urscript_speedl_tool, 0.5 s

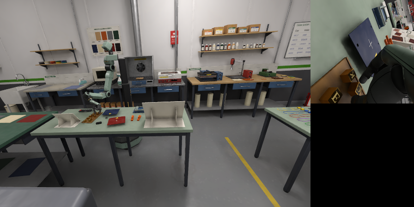R -785 692 1496, 3 88 -47, 100 0 6, 17, tips 20 31 149, 20 81 150, 8 53 90, -13 48 80. Base. Camera 730, -2 38 93, 100 6 0

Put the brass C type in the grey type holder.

speedl(in_tool([0.004, 0.000, 0.007, 0.00, 0.00, 0.00]), a=5)
rq_move(234)
set_thumb([0.000, 0.008, 0.001])
set_index([0.001, -0.012, 0.001])
set_middle([0.000, 0.000, 0.000])
set_ring([0.000, 0.000, 0.000])
set_base([0.000, 0.000, 0.000])
